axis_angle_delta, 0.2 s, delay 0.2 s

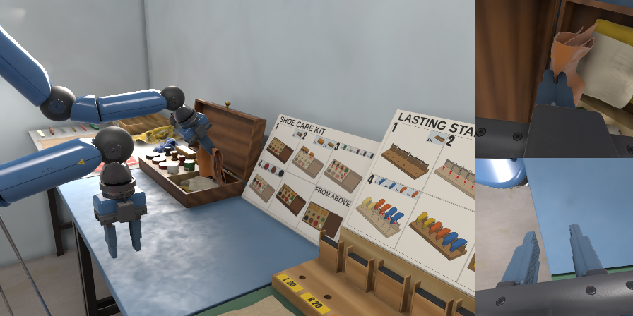R 315 -291 99, 0 0 -100, 100 1 0, 39. L 732 86 149, 57 1 -82, -82 2 -57, 3. Base. Camera 105 -1068 548, 51 80 -31, 84 -54 0

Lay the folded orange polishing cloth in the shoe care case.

right position: 0.0 0.0 0.0
left position: -2.4 0.0 -1.7; rotation: -0.09 -1.00 -0.03 1.1; gripper: 0.1
base: 0.0 0.0 0.0
